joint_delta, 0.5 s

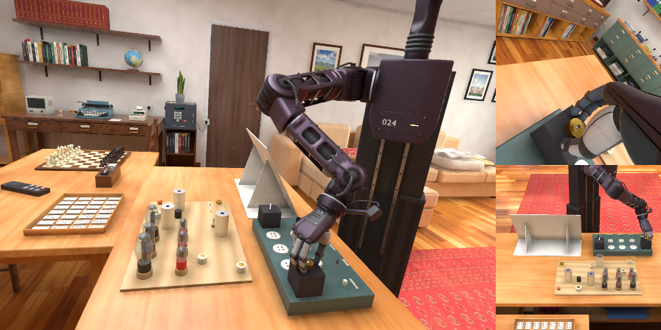R joints 84 28 -126 105 36 -75 129, 497 -126 908, 0 0 -100, 88 -47 0, 31, tips 13 18 105, 20 62 105, 6 61 105, -9 34 52, -18 33 47. Torso joints 783. Base. Camera 1006 -31 1259, -85 -44 -28, -48 87 8

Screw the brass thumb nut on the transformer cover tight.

R494634509517357824100487t500505499i500492500m500493500r500500502l500500503 B500500500
